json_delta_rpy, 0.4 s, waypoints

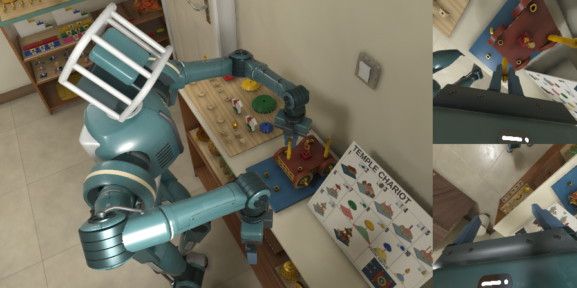R 392 -277 345, 0 0 -100, 0 100 0, 110. L 492 155 203, -3 -1 -100, 91 -41 -2, 14. Base. Camera 432 -731 1238, -14 64 -76, 99 11 -9

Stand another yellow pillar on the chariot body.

{"right": {"position": {"x": -0.1, "y": 0.1, "z": 0.3}, "rotation": {"roll": 0.1, "pitch": 0.0, "yaw": 0.0}}, "left": {"position": {"x": 40.2, "y": -27.4, "z": -4.8}, "rotation": {"roll": 1.1, "pitch": -1.4, "yaw": -2.9}, "grip": 0.07}, "base": {"forward": 0.1, "left": 0.1, "turn_left": 0.0}}
